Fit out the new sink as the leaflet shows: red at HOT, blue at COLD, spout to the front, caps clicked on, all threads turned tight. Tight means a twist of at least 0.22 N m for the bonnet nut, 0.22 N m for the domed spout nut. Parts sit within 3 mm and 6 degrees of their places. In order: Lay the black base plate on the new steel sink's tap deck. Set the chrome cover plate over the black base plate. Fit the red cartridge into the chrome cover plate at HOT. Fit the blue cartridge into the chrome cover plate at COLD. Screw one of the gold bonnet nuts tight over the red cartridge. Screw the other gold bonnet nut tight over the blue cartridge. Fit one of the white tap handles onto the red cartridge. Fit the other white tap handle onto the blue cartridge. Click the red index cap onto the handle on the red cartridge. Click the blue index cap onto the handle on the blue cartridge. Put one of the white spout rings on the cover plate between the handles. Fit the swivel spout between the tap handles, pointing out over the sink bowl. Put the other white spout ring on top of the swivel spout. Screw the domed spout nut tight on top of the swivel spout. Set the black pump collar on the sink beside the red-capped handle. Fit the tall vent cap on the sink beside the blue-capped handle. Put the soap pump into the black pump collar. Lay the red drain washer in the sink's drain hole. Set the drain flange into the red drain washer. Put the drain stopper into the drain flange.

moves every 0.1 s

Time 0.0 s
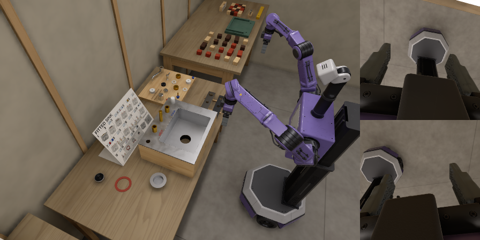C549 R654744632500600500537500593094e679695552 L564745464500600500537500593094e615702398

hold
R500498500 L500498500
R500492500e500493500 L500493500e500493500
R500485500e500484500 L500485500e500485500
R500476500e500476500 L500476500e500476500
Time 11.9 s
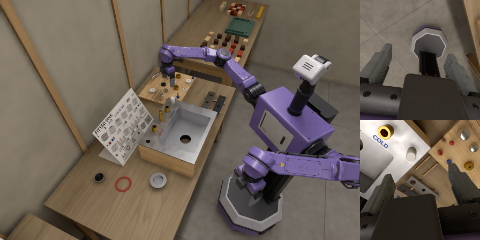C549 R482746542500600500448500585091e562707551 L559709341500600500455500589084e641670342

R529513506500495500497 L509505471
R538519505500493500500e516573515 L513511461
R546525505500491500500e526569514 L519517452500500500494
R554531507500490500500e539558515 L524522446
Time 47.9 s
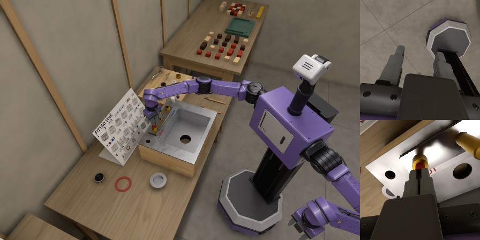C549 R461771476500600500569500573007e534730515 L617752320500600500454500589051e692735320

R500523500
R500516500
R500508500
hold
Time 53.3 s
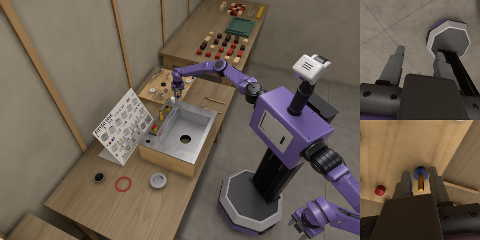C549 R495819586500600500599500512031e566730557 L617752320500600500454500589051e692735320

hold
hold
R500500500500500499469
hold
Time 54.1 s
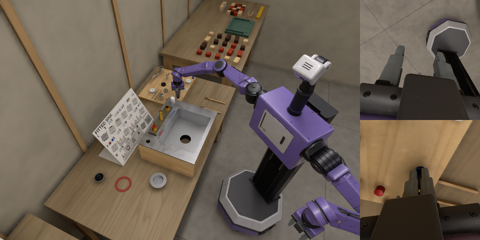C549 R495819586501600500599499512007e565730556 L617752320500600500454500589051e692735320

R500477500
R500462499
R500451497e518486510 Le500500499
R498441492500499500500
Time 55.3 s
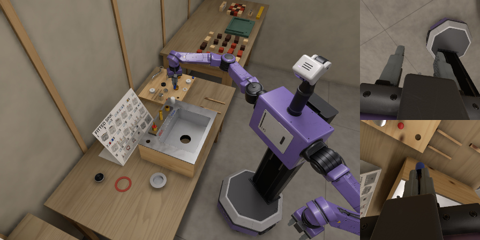C549 R490770563500600501596500529007e574722561 L617752320500600500454500589051e692735320

R483467434500486500500
R482472432500486499500
R482477431500485499500
R482482430499484499500
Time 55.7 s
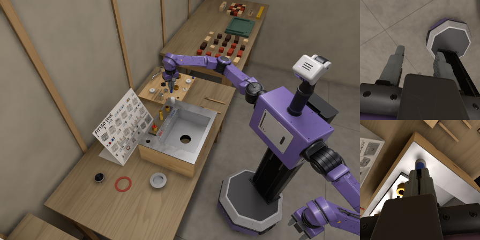C549 R484761542500600501590499544007e566724557 L617752320500600500454500589051e692735320

R482488430499485500500
R484498436499486500500
R486508445500488500500
R490518461500491500500
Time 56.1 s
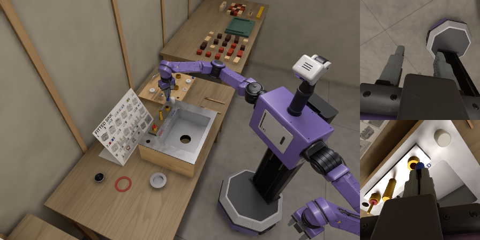C549 R479760521501600501582499557007e556726550 L617752320500600500454500589051e692735320

R494524476
R498520488
hold
R500504499
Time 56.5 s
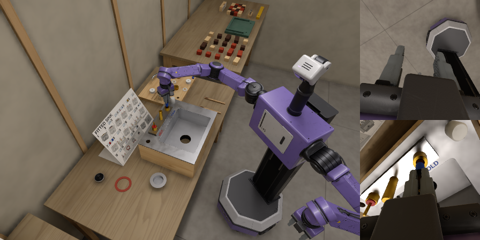C549 R478766517500600501580499560007e554727548 L617752320500600500454500589051e692735320

hold
R500500500
hold
R500501501
R500503501
R500504501
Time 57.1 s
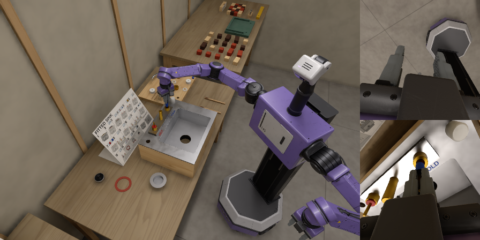C549 R478766517500600501580499560007e554727548 L617752320500600500454500589051e692735320

R500505501
R500506501
R500506501
R500506500
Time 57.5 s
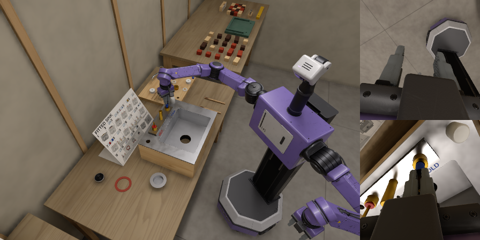C549 R478768517500600501580499559007e555728548 L617752320500600500454500589051e692735320

R500507500
R500512500
R500521500500500501500
R500524500
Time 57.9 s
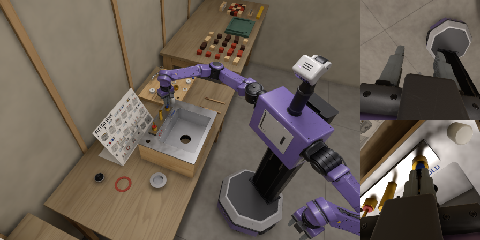C549 R478772517500600501580499559007e555728549 L617752320500600500454500589051e692735320

R500520500
R500512500
hold
hold
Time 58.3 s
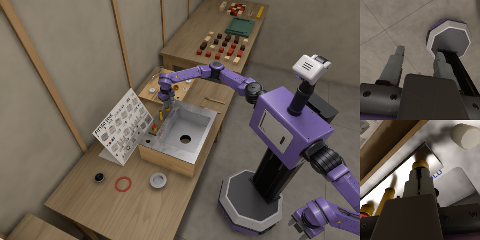C549 R478777517500600500580500559007e556729549 L617752320500600500454500589051e692735320

hold
hold
R500501500500500500515
Re500504499
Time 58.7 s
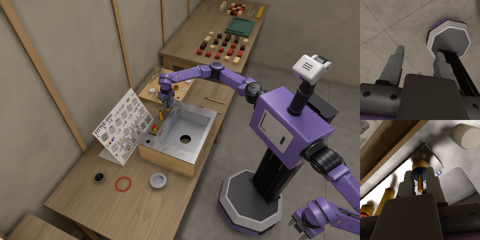C549 R478777517500600500580500559022e556729549 L617752320500600500454500589051e692735320

hold
hold
R502493500500499500500
R504481501
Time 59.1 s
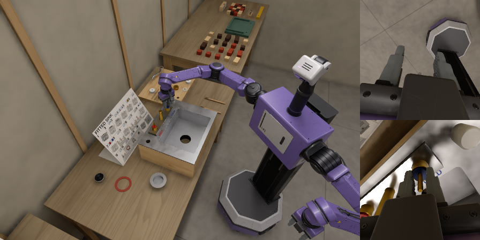C549 R478776517500600500580500560022e556730549 L617752320500600500454500589051e691735320

R512468503500499500507
R522459506
R535457509500498500507
R546461512
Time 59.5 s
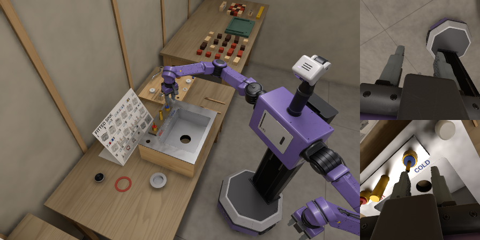C549 R485764519499600501579500561037e560727552 L616752320500600500454500589051e691735320

R555467514500497499509e544480525
R560474515500497499500e551478526
R563480515500497499509e557478524
R564484515500497499500
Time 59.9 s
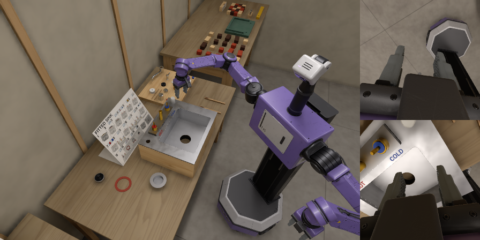C549 R504755524499600501577501564055e575720561 L617752320500600500454500589051e692735320

R563488515500497499508
R561493515499497498500
R552499513499497498500
R538507509
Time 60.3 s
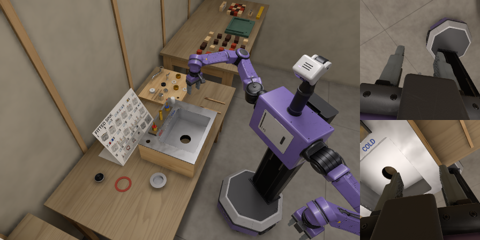C549 R522753529499600500575500566063e594716566 L617752320500600500454500589051e692735320

R523509505
R511508502
R504504501
R501501500500500500500
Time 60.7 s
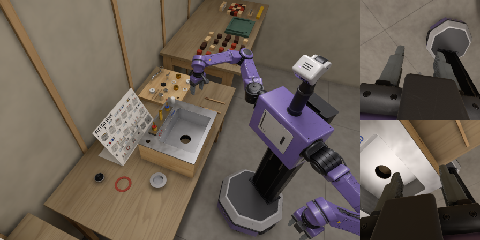C549 R526755530500600500575500566063e600717566 L617752320500600500454500589051e692735320

hold
hold
hold
B498500495
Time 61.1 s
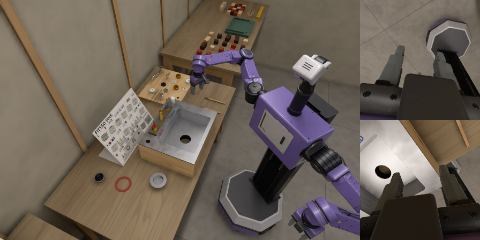C549 R526755530500600500575500566063e600717567 L617752320500600500455500589051e692735320

B495500485
B491500474
R502500502 B488500465
R502500503 B484500457
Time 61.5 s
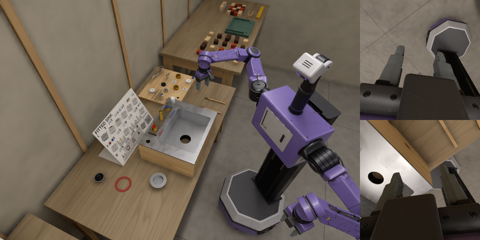C549 R538755543500600500581500559063e612717571 L608752325500600500463500593051e685735318

L500499501 B481501448
B479501440
B478501434
R501500501 B476501430
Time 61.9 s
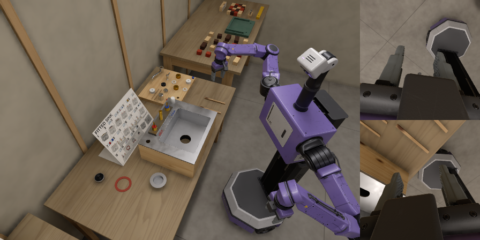C549 R567756565500600500590500543063e643717578 L594752338500600500481500598051e669735317

L499500500 B474501425
L500500500 B474501422
B474502420
B474502420
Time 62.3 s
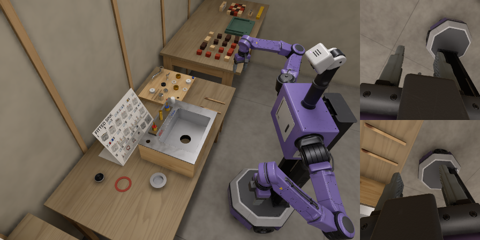C549 R608756585500600500598500520063e684717579 L580752358500600500505500600051e648734319

R500500499 B474502423
B476501428
B478501432
B480501438
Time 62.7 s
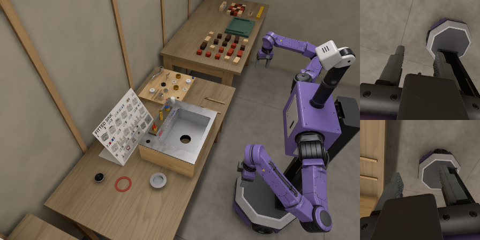C549 R647756593500600500600500499063e722717572 L572752377500600500526500597051e630734326

B482501444
R499500500 B485501453
L500500499 B488500462
R498500500 B492500473
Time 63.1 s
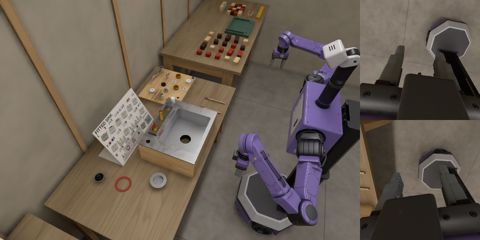C549 R671756595500600500599500487063e745717562 L570752389500600500538500593051e619734332

B495500483
R497500500 L499501499 B500500491
B508500493
R498500500 B519500490
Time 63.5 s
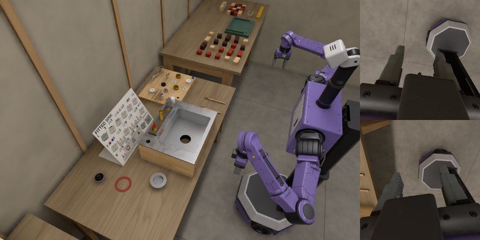C549 R672755595500600500599500485063e747717561 L568752391499600500539500592051e617735333

B529499484
B539499477
R498501502 B549498474
B557498473
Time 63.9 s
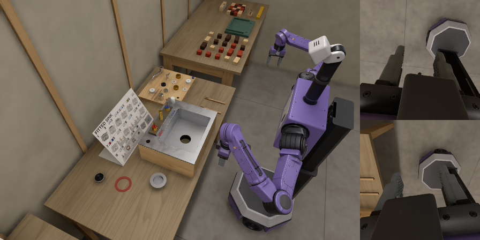C549 R664755603500600500598500480063e739717565 L549752404500600500544500590051e598735343

B563498471
B567497470
L499500501 B570497468
B572497469
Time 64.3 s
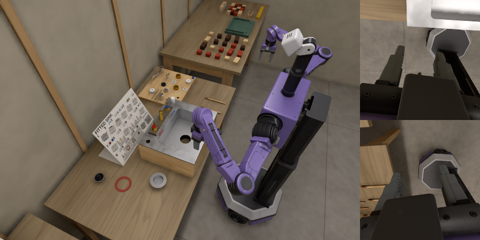C549 R652755616500600500596500472063e724717571 L521752428500600500552500586051e565735362

B571497472
B568497472
B564498475
B558498479
